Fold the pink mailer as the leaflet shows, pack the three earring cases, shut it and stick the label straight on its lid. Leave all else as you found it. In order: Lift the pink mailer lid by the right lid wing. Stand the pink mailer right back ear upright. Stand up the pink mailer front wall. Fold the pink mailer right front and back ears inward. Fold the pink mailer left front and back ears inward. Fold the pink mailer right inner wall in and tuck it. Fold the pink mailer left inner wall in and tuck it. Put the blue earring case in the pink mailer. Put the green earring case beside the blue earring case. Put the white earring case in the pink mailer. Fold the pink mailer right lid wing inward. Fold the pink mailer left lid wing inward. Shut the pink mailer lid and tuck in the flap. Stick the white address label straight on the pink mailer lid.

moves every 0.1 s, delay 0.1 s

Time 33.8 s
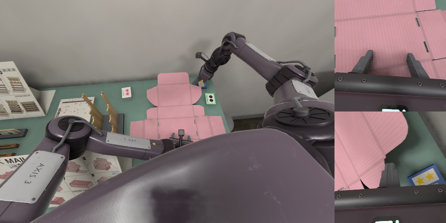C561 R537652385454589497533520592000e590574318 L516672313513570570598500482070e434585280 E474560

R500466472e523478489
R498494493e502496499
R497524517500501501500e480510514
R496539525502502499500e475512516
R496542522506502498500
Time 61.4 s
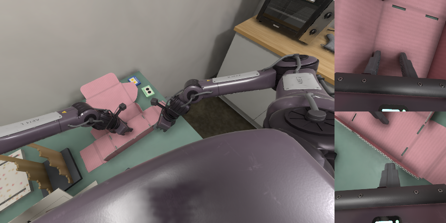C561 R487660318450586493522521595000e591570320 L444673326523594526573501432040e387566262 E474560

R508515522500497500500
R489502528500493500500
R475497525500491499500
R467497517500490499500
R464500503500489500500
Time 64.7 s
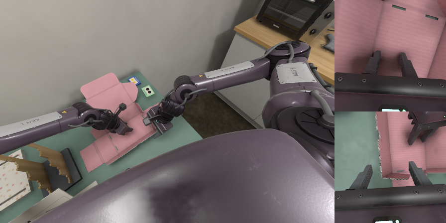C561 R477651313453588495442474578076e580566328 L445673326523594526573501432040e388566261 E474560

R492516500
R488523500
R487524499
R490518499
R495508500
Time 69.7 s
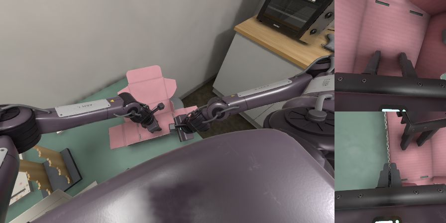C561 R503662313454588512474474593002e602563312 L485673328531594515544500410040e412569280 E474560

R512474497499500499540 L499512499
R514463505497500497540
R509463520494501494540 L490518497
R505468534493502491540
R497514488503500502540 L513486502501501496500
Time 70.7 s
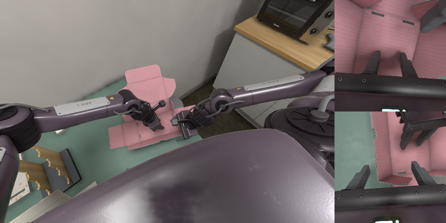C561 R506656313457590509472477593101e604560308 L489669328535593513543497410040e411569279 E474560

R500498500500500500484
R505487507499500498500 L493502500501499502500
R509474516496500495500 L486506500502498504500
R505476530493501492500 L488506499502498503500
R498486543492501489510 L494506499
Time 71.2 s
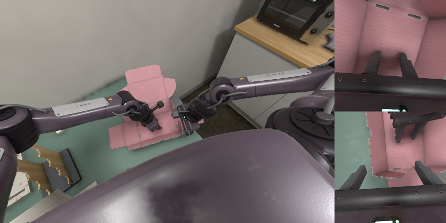C561 R509649321463593504471484595095e604557310 L484671328531594516545500411040e410569278 E474560

R493495550491501488500e461503539 L498506500
R492500550491501489500e458501537 L499505500
R494501533495501493500 L500506499
R498500510 L500509498
L500510498500500501500
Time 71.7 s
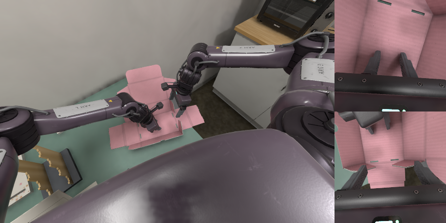C561 R507648341477597493472500596110e590558323 L485673328531593516545500411040e411570278 E474560

hold
hold
hold
hold
hold
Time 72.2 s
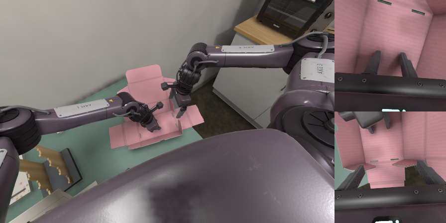C561 R507648342477597493472500596110e589558324 L485673329531594516545500411040e411570279 E474560

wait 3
R499499500
hold
hold
R499503505498499497500
R500507511496498494500
R499510514496498493500
R499510512497498493500
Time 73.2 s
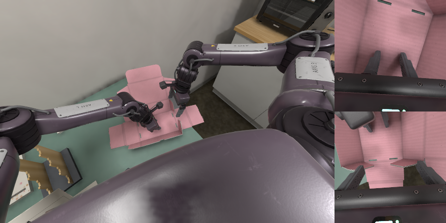C561 R506650345482598489470505595110e582559328 L484673329531594516545500411040e411570279 E474560

R501508503497499495500
R502506495497500498500
R503504492496500499500
R503502492496500499500
R502501492
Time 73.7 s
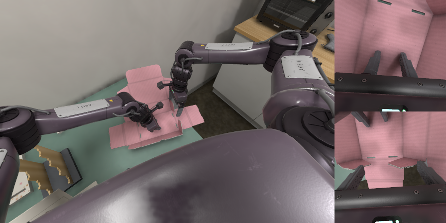C561 R507654345489598482469514594110e578561330 L484673329531594516545500411040e411570279 E474560

R503500490
R504501488501500500500
R504501487
R504502487
R504502488498500499500
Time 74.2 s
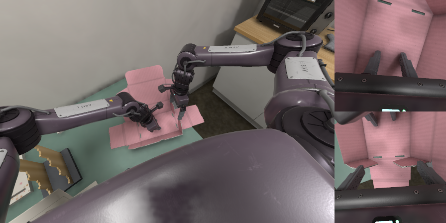C561 R509653339489598483469512594110e582561328 L484673329531594516545500411040e411570279 E474560

R503502489497500499500
R503503491
R502504494501499500500
R502505496503499501500
R501507497504500501500
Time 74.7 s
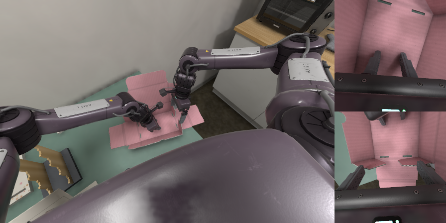C561 R510654335489598484469512594110e585561327 L485673329531594516545500411040e411570279 E474560

R500507498505500501500
R500506499
hold
hold
R501505500
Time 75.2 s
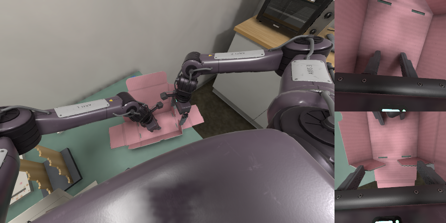C561 R510655335487599490468505595110e586561326 L484673329531594516545500411040e411570279 E474560

R500506500499500500483 L500507498
L500495498e500494502
R500507499499501499469 L498482498500499500488
R499508500500502499500 L491476497500490498500
R497508499501502500469 L480479493500481497477
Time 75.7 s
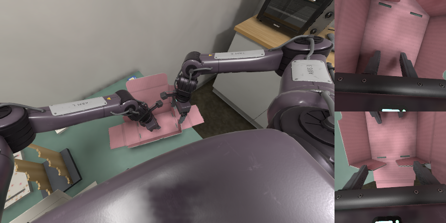C561 R509655335487599490470505595081e585561325 L482667328530594518551500414039e407567277 E474560

R495507498502502500500 L475482491500478496500
R494507499503503501486 L475482491500478496476
R495508500503503501500 L476483492500478496500e476495481
R496507501503503501500 L476484491500478496500
R496508501503503501500 L472483484499479495500
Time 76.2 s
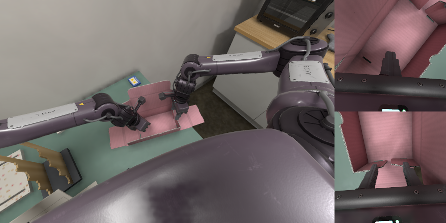C561 R507657337485599495474501597051e585562326 L469657324527591530582495443000e392565266 E474560

R497509501502502500500 L469482476499482493500
R497509501501501500500 L469484469500486492500
R498509501501501500500 L473487464501490492500e471494448
L483496457500496493500e477496449
R501509501499501499500 L493507454500501494500e484500453
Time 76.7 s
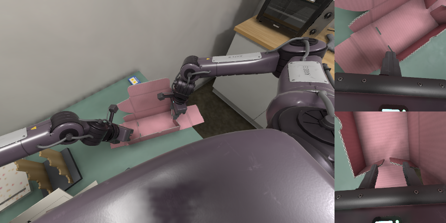C561 R506657338484599499476497597051e586563327 L455650306532587537591482464000e375562240 E474560

L500523460500503496500
L502532470
L502523484
L501508496
hold
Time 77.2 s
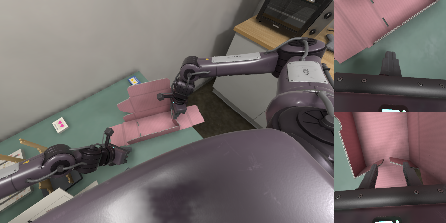C561 R506657338484599499476497597051e585563327 L454660293536586536590479461000e373567229 E474560

hold
hold
hold
L501500501
L502500502
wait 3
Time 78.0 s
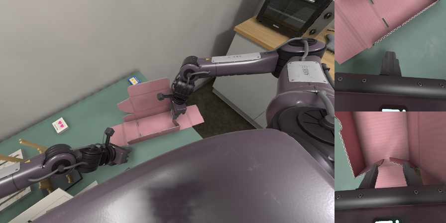C561 R505657338484599499476497597051e585563327 L455660293536586536590479461000e373567230 E474560

L499507515499501500500
L498514530500503500500
L497511537500506500500
L498503538500509500500e509498530
R503509500 L508499536500511500500e513498535
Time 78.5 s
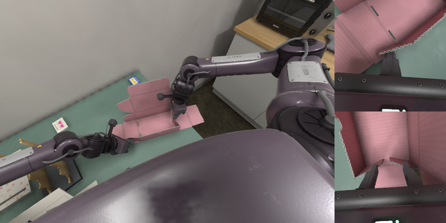C561 R505657338484599499477497597051e585563327 L454664308539586532586479453000e377568241 E474560

L520500530500513500500e517500537
L530499519500512500500
L534499508500510501500
L532499496501508501500
L525500490501504500500
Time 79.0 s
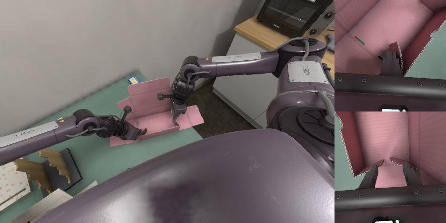C561 R505657338483599499476497597051e585563326 L468664315544587524575479437000e386570256 E474560

L514500492
L503497499
L489481506500498498500
L477466511501495495500e482480482
L466470511503489491500
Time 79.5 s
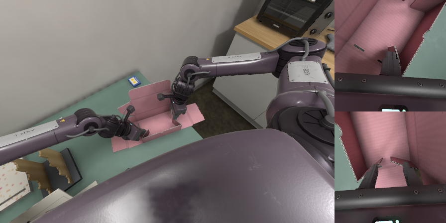C561 R505657338483599499476497597051e585563326 L466656316547585526576477439000e382566253 E474560

L459482509504484487500
L455496509505483485500
L453506512506483484500
L453511514505484485500
L455513518505485487500e499510482
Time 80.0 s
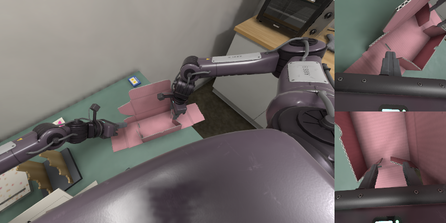C561 R506657338484599499476497597051e585563327 L442654322556567549583460461000e374569230 E474560

L463516529503490492500e504510505
L475519537e510513525
L494517540e514514532
L510514533500500500500e516514531
L511508519e511510519
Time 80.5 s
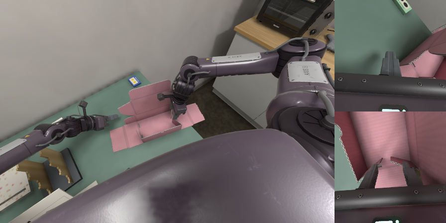C561 R506657338484599499476497597051e585563326 L432663340557561555582454466000e380576241 E474560

L505502506e504503506
Le500500501
hold
hold
L509501497500497500500
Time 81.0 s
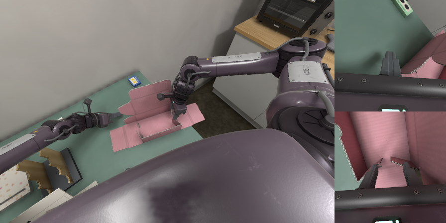C561 R506657338484599499476497597051e585563326 L433663342556561556583454467000e380576242 E474560

L518503493500495500500
L522504494500495500500
L521503497500496500500
L518503485500496501500
L514502471499495502500e494499482
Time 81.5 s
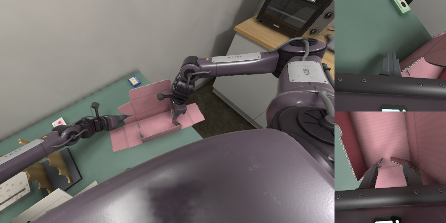C561 R506657338484599499476497597051e585563326 L443665337551561560585455474000e380580239 E474560

L517501467496493503500e494497485
L524500473494491504500
L532500485492490505500
R502507500 L536500497491489505500
L533499509492490505500
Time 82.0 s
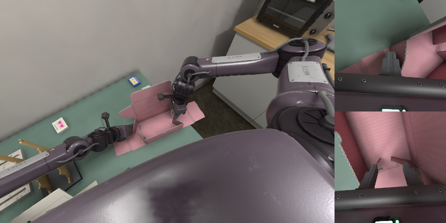C561 R506657338484599500477496597052e585563327 L456666326534573560592461495000e381582238 E474560

L529499519493492503500e522510536
L524499524495495502500e521507534
L516499524497497501500e517505525
L507499514e510502513
L500496504
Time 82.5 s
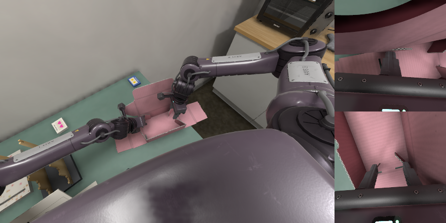C561 R506658339484599500478496597052e585563326 L465666334525579556593465508000e389585251 E474560

L496481492
L490466482
L484464474e477481478
L478472470499500501500e477479475
L469488472491501504500e485480485
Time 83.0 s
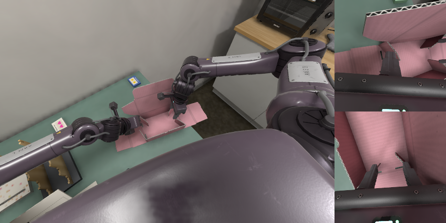C561 R506658339484599500478496597052e585563326 L459651324525579556593465508000e380577242 E474560

L461503475482501508500e492482500
L456510476478500510500e498484510
L455513477478500510500e500486512
L457518478480501509500
L460523480481501508500
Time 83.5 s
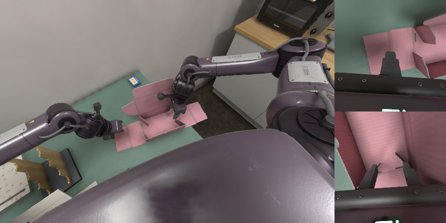C561 R506657338484599500478496597052e585563326 L436657311511596524598485515000e378570243 E474560

L462526482483500508500
L465529484486500507500
L475529487490500505500
L485526492494500503500
L494516496497500502500
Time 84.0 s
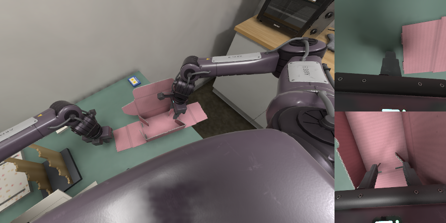C561 R506657338484599500478496597052e585563326 L421672304501600501599499517000e382573248 E474560

hold
hold
hold
hold
L499499499
hold
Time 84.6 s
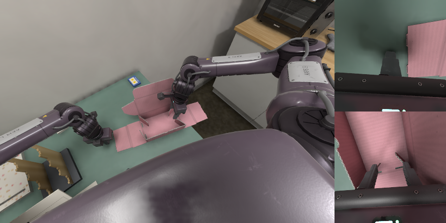C561 R506657338484599500478496597052e585563326 L420673304500600500599500517000e382573248 E474560

hold
L500500499
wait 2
R501507497498499499507 L506483500501507499512e498490502
R501508499 L513468502502515498518e496483503
L518470504502520498500
L520479504502523498529
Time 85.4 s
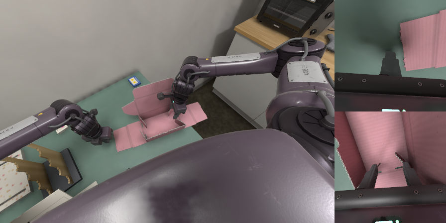C561 R505658339484599500477496597059e585563327 L424665305502600503600498502004e381569249 E474560

L522482505503524497500
L523482505503525497515
L524482505503525497500
L524483505503525498510
L524485506503525498500e506491513
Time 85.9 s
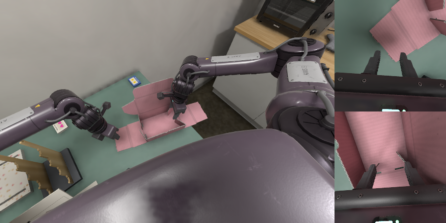C561 R505658339484599500477497597059e585563327 L436655308509599506589494455047e382565253 E474560

L525488507503525497507e507492514
L526491509503524497500
L528494511503524497506
L530496513503525497500
L530498513503525498505
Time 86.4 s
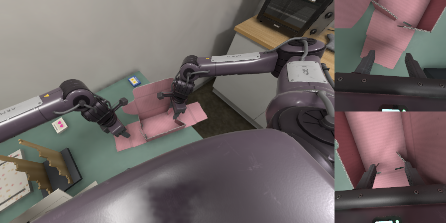C561 R505657339484599500477497597059e585563326 L451649313517598505558494419063e388562262 E474560

L531499515503523498500
L530500515503520498500
L519500510502512498500
L506500503501504499500
hold
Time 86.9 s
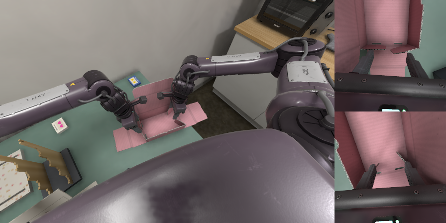C561 R505657339483599499477497597059e584563326 L464649319522598503527497404068e396562270 E474560

hold
hold
hold
L502511500496501502492
L503520500493502503500e519505514
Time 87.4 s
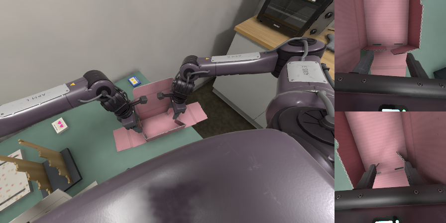C561 R505657339484599500477496597059e585563326 L464650319521598502527496404068e398563272 E474560

L503516500495501502500e514503510
L501509499
L500506499
R503504498 L500505499
R503487498 L499505499
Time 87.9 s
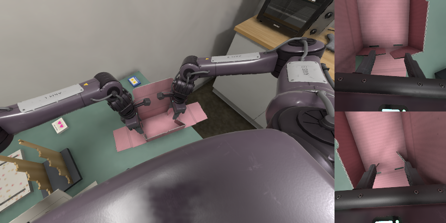C561 R505658339484599499477497597059e585563327 L465656319519598496525492404060e401564274 E474560

R505471500498502500487e506485499 L499505500500500500497
R515477504496511504500e520486489 L499505502502500501500
R528494507493520506473 L499506501504499502500
R533502509492524508500 L501507502504497502500
R534504510492525509474 L502509503504495502500
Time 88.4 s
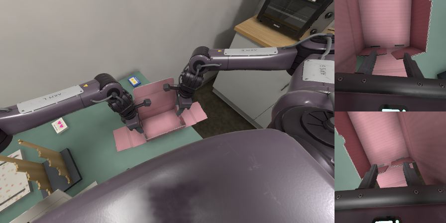C561 R514650341477597496497504600038e597557318 L465656320517599501526496404056e400564274 E474560

R534504511491525509500 L503510502503495501500
R534503511491526508481 L504511500500495501500
R533504511492526508500 L503511500499495500500
R532506511492525509500 L502511500499495500500
R530510511492525509500 L501512499
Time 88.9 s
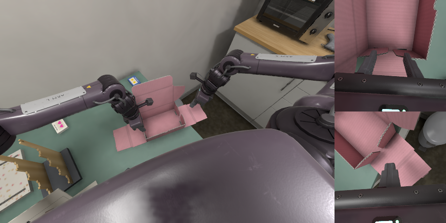C561 R533652347459591496543523587000e609553303 L467656322516599506535500406055e401565275 E474560

R528515511492525508500 L500512499500498500500
R527520510491525508500
R525523510492525508500
R524527510492525508500
R521530508492524508500
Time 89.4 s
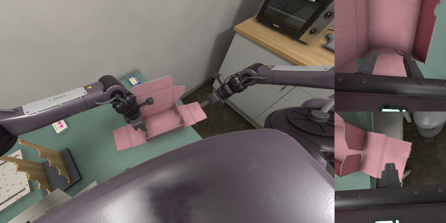C561 R548663353445583506572544553000e611553299 L467656323516599507537501407055e401566274 E474560

R512539504495518506500
R502543501497511504500
R497528499498506502500
R498509499
hold
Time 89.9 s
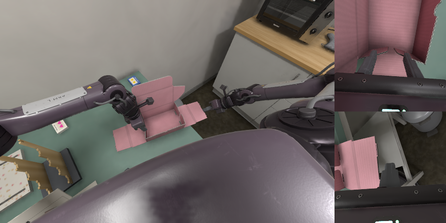C561 R553680355440579513578555530000e607561304 L467656322516598507537501407055e401566274 E474560

hold
R491503498 L496511498498500501496
R485505496 L496511499
R489499497
R496490499 L495511499
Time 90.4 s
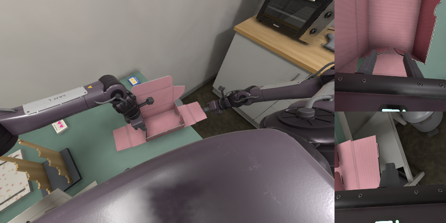C561 R549682354440579513578554530000e607561305 L467656323516599506537500407055e401566275 E474560

R498482500
R497476499
R495471498
R492468497500499500500 L496511498
R484464494499498497500
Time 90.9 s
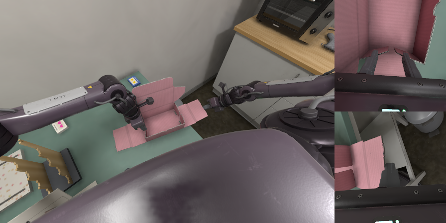C561 R548669354440579514579554530000e611554299 L467657323516599507537500407050e401566275 E474560

R477461492499498494500
R471463490499497493500
R466467487498497492500
R462471485497498492500
R460475484497497492500
